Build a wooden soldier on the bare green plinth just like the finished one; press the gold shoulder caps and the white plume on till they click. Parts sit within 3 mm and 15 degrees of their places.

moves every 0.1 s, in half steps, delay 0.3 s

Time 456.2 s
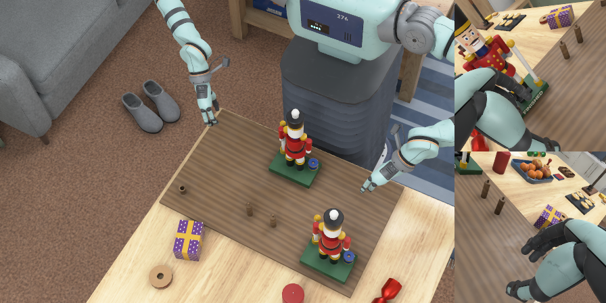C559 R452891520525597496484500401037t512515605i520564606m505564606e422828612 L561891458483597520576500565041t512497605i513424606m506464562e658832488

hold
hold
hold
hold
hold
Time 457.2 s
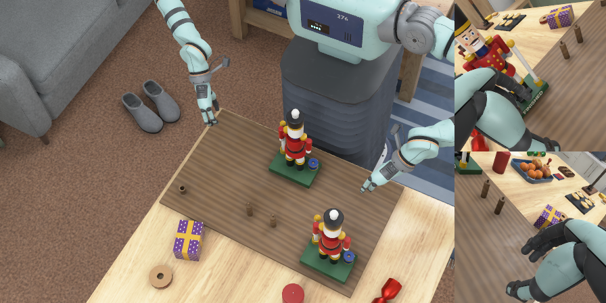C559 R453891520525597496483500401037t512515605i520564606m505564606e422827612 L561891458483597520576500565041t512497605i513424606m506464562e658832488

done
